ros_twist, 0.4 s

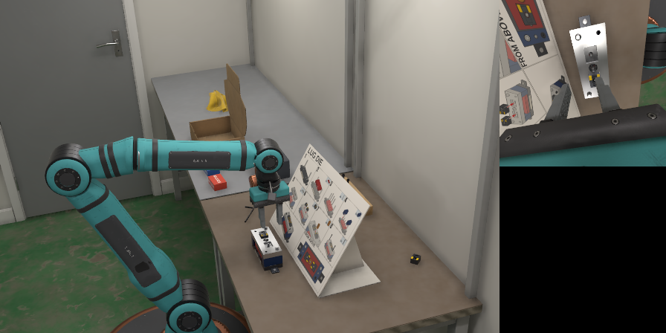R 339 48 114, 0 1 -100, -95 -31 0, 42. Base. Camera 360 -1512 1108, -4 89 -46, 100 1 -6

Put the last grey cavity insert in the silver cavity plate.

twist: {linear: {x: 0.150, y: -0.035, z: 0.180}, angular: {x: -0.01, y: 0.00, z: 0.23}}
gripper: {position: 0.042}
cmd_vel: {linear: {x: 0.000, y: 0.000}, angular: {z: 0.000}}
